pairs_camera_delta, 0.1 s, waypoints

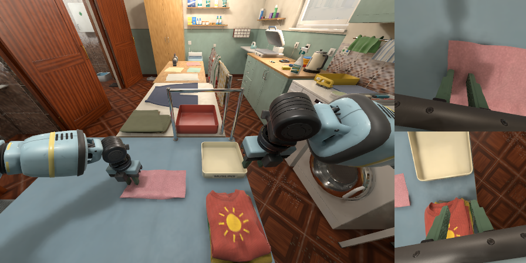R 174 100 411, -1 61 79, 100 -6 6, 39. L -281 220 576, 1 77 64, 100 0 -1, 24. Base. Head 0 39. Camera 1347, 0 -78 -63

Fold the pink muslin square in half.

R: position x=-1 y=-1 z=+0 | L: position x=+2 y=+4 z=+3 rotation rx=-0.2 ry=+0.4 rz=-0.2 grip=-2 | base forward=+0 left=+1 turn_left=+0.0 | head pan=+0.0 tilt=+0.1
